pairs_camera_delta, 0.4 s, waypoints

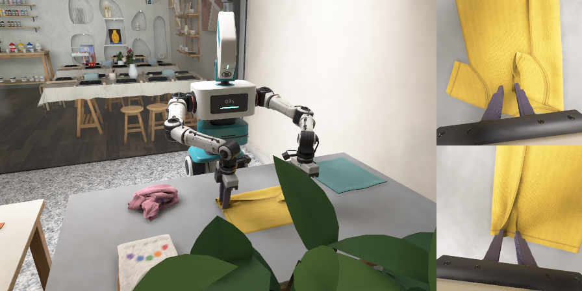R 23 230 1178, -7 83 56, 31 55 -78, 29. L 350 217 1209, 1 94 34, -32 -32 89, 29. Base. Camera 1478, 0 -92 -38

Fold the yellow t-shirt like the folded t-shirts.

R: position x=+12 y=-19 z=-45 rotation rx=-9.2 ry=+1.1 rz=-2.8 grip=+4 | L: position x=+9 y=-22 z=-36 rotation rx=-6.8 ry=+0.8 rz=-2.2 grip=+4 | base forward=+0 left=+0 turn_left=+0.0
